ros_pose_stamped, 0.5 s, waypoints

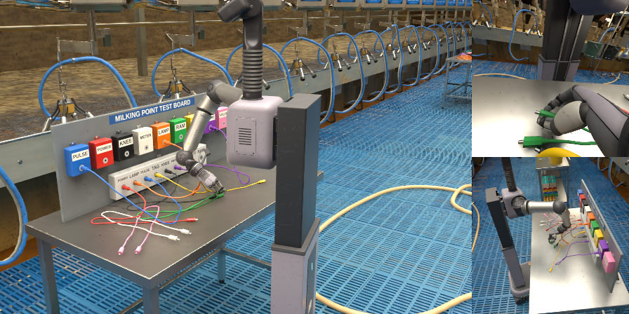R 249 -225 844, -44 -45 -78, -72 69 0, 4, tips 14 27 104, 14 50 105, 5 38 53, -8 36 47. Base. Camera -414 1398 1530, 33 -89 -30, -94 -35 0
pose: {position: {x: 0.2487, y: -0.2249, z: 0.8443}, orientation: {x: 0.370, y: -0.868, z: 0.130, w: 0.306}}
gripper: {position: 0.0041}
thumb: {thumb_x: 0.0140, thumb_y: 0.0273, thumb_z: 0.1041}
index: {index_x: 0.0136, index_y: 0.0504, index_z: 0.1049}
middle: {middle_x: 0.0053, middle_y: 0.0377, middle_z: 0.0527}
ring: {ring_x: -0.0083, ring_y: 0.0356, ring_z: 0.0473}
base: {forward: 0.0000, left: 0.0000, turn_left: 0.000}

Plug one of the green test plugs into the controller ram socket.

pose: {position: {x: 0.2433, y: -0.2333, z: 0.8503}, orientation: {x: 0.369, y: -0.867, z: 0.129, w: 0.307}}
gripper: {position: 0.0000}
thumb: {thumb_x: 0.0146, thumb_y: 0.0371, thumb_z: 0.1010}
index: {index_x: 0.0150, index_y: 0.0408, index_z: 0.1017}
middle: {middle_x: 0.0053, middle_y: 0.0378, middle_z: 0.0526}
ring: {ring_x: -0.0083, ring_y: 0.0362, ring_z: 0.0465}
base: {forward: 0.0000, left: -0.0005, turn_left: 0.000}
